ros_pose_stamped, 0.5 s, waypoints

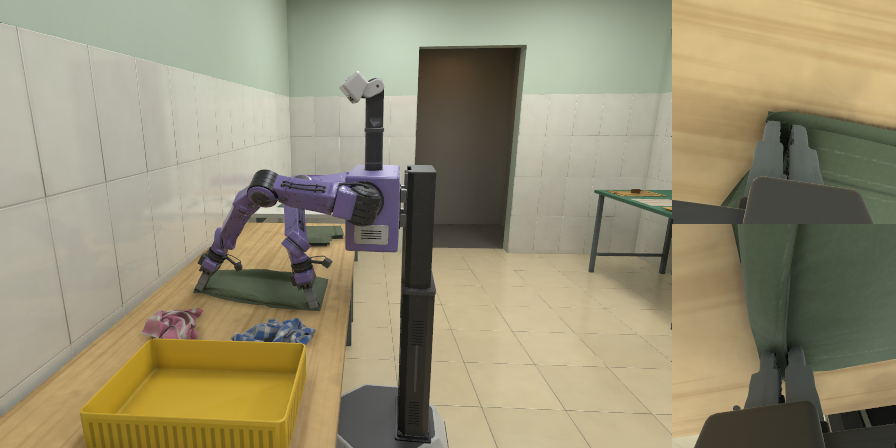R 231 182 19, -26 -2 -97, 6 -100 0, 9. L 667 93 24, 50 4 -87, 7 -100 0, 8. Base. Camera -32 1480 616, 14 -96 -24, -99 -14 -1
right_pose: {position: {x: 0.2312, y: 0.1825, z: 0.0195}, orientation: {x: 0.991, y: 0.030, z: -0.130, w: 0.006}}
right_gripper: {position: 0.0086}
left_pose: {position: {x: 0.6666, y: 0.0931, z: 0.0239}, orientation: {x: -0.965, y: -0.031, z: -0.259, w: 0.010}}
left_gripper: {position: 0.0084}
base: {forward: 0.0000, left: 0.0000, turn_left: 0.000}

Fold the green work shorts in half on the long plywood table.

right_pose: {position: {x: 0.2311, y: 0.1884, z: 0.0182}, orientation: {x: 0.991, y: 0.030, z: -0.130, w: 0.006}}
right_gripper: {position: 0.0056}
left_pose: {position: {x: 0.6666, y: 0.0975, z: 0.0231}, orientation: {x: -0.965, y: -0.032, z: -0.259, w: 0.011}}
left_gripper: {position: 0.0054}
